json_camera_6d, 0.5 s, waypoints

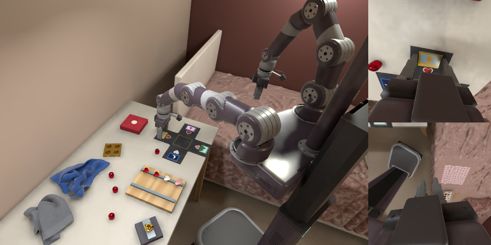R 379 -140 1230, -9 77 63, 19 -61 77, 20. L -122 60 1330, -9 77 63, 38 -56 74, 60. Base. Camera 1676, 9 -77 -63
{"right": {"position": [0.379, -0.140, 1.230], "rotation": [-0.977, -0.189, 0.095, 0.193, -0.610, 0.769], "gripper": 0.020}, "left": {"position": [-0.122, 0.060, 1.330], "rotation": [-0.921, -0.306, 0.243, 0.380, -0.558, 0.738], "gripper": 0.060}, "base": [0.000, 0.000, 0.000]}

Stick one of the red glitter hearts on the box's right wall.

{"right": {"position": [0.379, -0.140, 1.230], "rotation": [-0.977, -0.188, 0.096, 0.193, -0.610, 0.769], "gripper": 0.019}, "left": {"position": [-0.121, 0.055, 1.326], "rotation": [-0.926, -0.298, 0.233, 0.368, -0.569, 0.736], "gripper": 0.027}, "base": [0.000, 0.000, 0.000]}
